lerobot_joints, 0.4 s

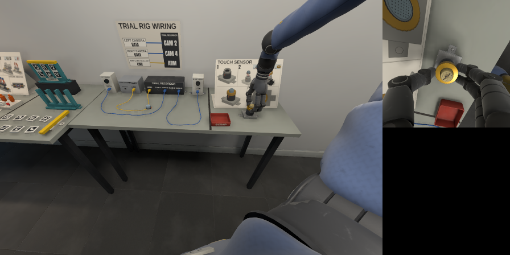R joints -23 138 -13 107 -36 29 -39, 617 -671 67, 0 0 -100, -97 25 0, 42, tips 0 -33 176, 15 31 177, -15 31 178. Torso joints 578. Base. Camera 130 -44 549, 67 -31 -68, -43 -90 0
{"j1.pos": -22.7, "j2.pos": 137.8, "j3.pos": -13.4, "j4.pos": 107.4, "j5.pos": -36.2, "j6.pos": 29.4, "j7.pos": -38.7, "grip.pos": 27, "thumb_x.pos": 0.0, "thumb_y.pos": -33.1, "thumb_z.pos": 176.3, "index_x.pos": 15.2, "index_y.pos": 31.2, "index_z.pos": 177.2, "middle_x.pos": -15.2, "middle_y.pos": 31.0, "middle_z.pos": 177.8, "t1.pos": 577.5, "forward.pos": 0.0, "left.pos": 0.0, "turn_left.pos": 0.0}

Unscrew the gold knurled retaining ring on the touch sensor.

{"j1.pos": -24.5, "j2.pos": 143.9, "j3.pos": -19.1, "j4.pos": 108.1, "j5.pos": -25.5, "j6.pos": 31.1, "j7.pos": -83.4, "grip.pos": 18, "thumb_x.pos": 0.0, "thumb_y.pos": -13.7, "thumb_z.pos": 170.3, "index_x.pos": 15.2, "index_y.pos": 18.6, "index_z.pos": 174.0, "middle_x.pos": -15.2, "middle_y.pos": 17.7, "middle_z.pos": 174.4, "t1.pos": 576.2, "forward.pos": -0.1, "left.pos": 0.3, "turn_left.pos": 0.0}
